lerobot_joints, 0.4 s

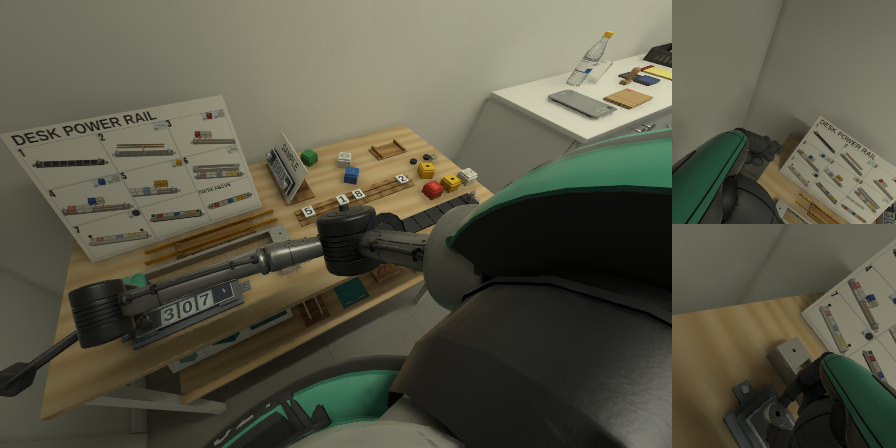R joints 53 1 -81 87 16 -78 65, 421 171 39, 1 0 -100, 95 30 1, 9, tips 15 31 125, 16 64 125, 7 45 70, -10 42 62, -22 41 56. L joints 73 112 -36 123 116 -62 81, 382 328 486, 34 -75 -57, -79 -55 25, 96, tips 15 12 123, 21 -106 124, 4 -106 125, -13 -107 122, -28 -104 102. Torso joints 336. Base. Head -34 49. Camera 83 -44 538, 51 -37 -78, -57 -82 2
{"right_j1.pos": 52.7, "right_j2.pos": 0.7, "right_j3.pos": -80.5, "right_j4.pos": 86.7, "right_j5.pos": 15.9, "right_j6.pos": -78.2, "right_j7.pos": 65.2, "right_grip.pos": 9, "right_thumb_x.pos": 14.6, "right_thumb_y.pos": 30.6, "right_thumb_z.pos": 124.8, "right_index_x.pos": 15.8, "right_index_y.pos": 64.2, "right_index_z.pos": 125.2, "right_middle_x.pos": 6.8, "right_middle_y.pos": 45.0, "right_middle_z.pos": 69.9, "right_ring_x.pos": -9.6, "right_ring_y.pos": 41.5, "right_ring_z.pos": 61.9, "right_little_x.pos": -21.8, "right_little_y.pos": 40.9, "right_little_z.pos": 55.9, "left_j1.pos": 73.4, "left_j2.pos": 111.9, "left_j3.pos": -36.5, "left_j4.pos": 122.8, "left_j5.pos": 116.4, "left_j6.pos": -62.4, "left_j7.pos": 80.8, "left_grip.pos": 100, "left_thumb_x.pos": 15.0, "left_thumb_y.pos": 12.0, "left_thumb_z.pos": 123.1, "left_index_x.pos": 21.1, "left_index_y.pos": -105.6, "left_index_z.pos": 124.2, "left_middle_x.pos": 4.0, "left_middle_y.pos": -106.2, "left_middle_z.pos": 125.3, "left_ring_x.pos": -12.6, "left_ring_y.pos": -106.9, "left_ring_z.pos": 121.5, "left_little_x.pos": -28.1, "left_little_y.pos": -104.4, "left_little_z.pos": 102.2, "t1.pos": 336.2, "forward.pos": 0.0, "left.pos": 0.0, "turn_left.pos": 0.0, "pan.pos": -34.5, "tilt.pos": 48.9}

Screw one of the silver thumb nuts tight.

{"right_j1.pos": 52.7, "right_j2.pos": 0.6, "right_j3.pos": -80.5, "right_j4.pos": 86.7, "right_j5.pos": 15.9, "right_j6.pos": -78.2, "right_j7.pos": 65.3, "right_grip.pos": 14, "right_thumb_x.pos": 4.8, "right_thumb_y.pos": 28.8, "right_thumb_z.pos": 124.8, "right_index_x.pos": 24.4, "right_index_y.pos": 66.5, "right_index_z.pos": 125.2, "right_middle_x.pos": 6.8, "right_middle_y.pos": 45.0, "right_middle_z.pos": 69.0, "right_ring_x.pos": -9.6, "right_ring_y.pos": 41.5, "right_ring_z.pos": 61.2, "right_little_x.pos": -21.6, "right_little_y.pos": 40.9, "right_little_z.pos": 56.0, "left_j1.pos": 73.4, "left_j2.pos": 111.8, "left_j3.pos": -36.4, "left_j4.pos": 122.8, "left_j5.pos": 116.4, "left_j6.pos": -62.4, "left_j7.pos": 80.8, "left_grip.pos": 100, "left_thumb_x.pos": 15.0, "left_thumb_y.pos": 12.0, "left_thumb_z.pos": 123.1, "left_index_x.pos": 21.1, "left_index_y.pos": -105.6, "left_index_z.pos": 124.2, "left_middle_x.pos": 4.0, "left_middle_y.pos": -106.2, "left_middle_z.pos": 125.3, "left_ring_x.pos": -12.6, "left_ring_y.pos": -106.9, "left_ring_z.pos": 121.5, "left_little_x.pos": -28.1, "left_little_y.pos": -104.4, "left_little_z.pos": 102.2, "t1.pos": 336.2, "forward.pos": 0.0, "left.pos": 0.0, "turn_left.pos": 0.0, "pan.pos": -34.4, "tilt.pos": 48.9}
